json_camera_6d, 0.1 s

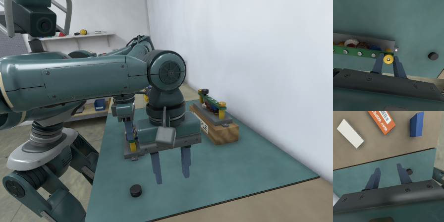R 12 127 371, 9 92 37, -97 16 -17, 46. L -123 80 631, 8 92 37, 12 36 -92, 27. Base. Camera 384, -8 -92 -37
{"right": {"position": [0.012, 0.127, 0.371], "rotation": [0.215, 0.348, -0.912, -0.973, 0.159, -0.169], "gripper": 0.046}, "left": {"position": [-0.123, 0.080, 0.631], "rotation": [0.989, -0.123, 0.084, 0.123, 0.361, -0.924], "gripper": 0.027}, "base": [0.000, 0.000, 0.000]}

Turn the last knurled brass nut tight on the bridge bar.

{"right": {"position": [0.012, 0.127, 0.371], "rotation": [0.217, 0.347, -0.912, -0.972, 0.159, -0.171], "gripper": 0.046}, "left": {"position": [-0.123, 0.080, 0.631], "rotation": [0.929, 0.064, -0.364, -0.361, 0.376, -0.853], "gripper": 0.022}, "base": [0.000, 0.000, 0.000]}
